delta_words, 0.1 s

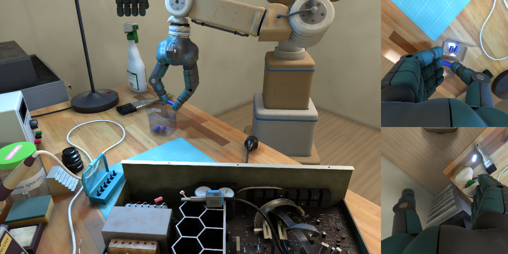R -213 136 1228, 0 100 0, -15 0 -99, 156, tips 0 -96 181, 43 93 184, 14 93 184, -14 93 184, -43 93 184. L -64 349 796, -14 98 -14, -98 -12 16, 17, tips 0 29 180, 43 -13 184, 14 -13 184, -14 -13 184, -43 -13 184. Camera 449, -2 49 87, 100 4 0

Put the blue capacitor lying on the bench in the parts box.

R right 0 tipaway 0 L left 16 up 4 tipnear 1 ccw 13 tipleft 2 close 15t500495499i500503499m500503499r500503499l500503499
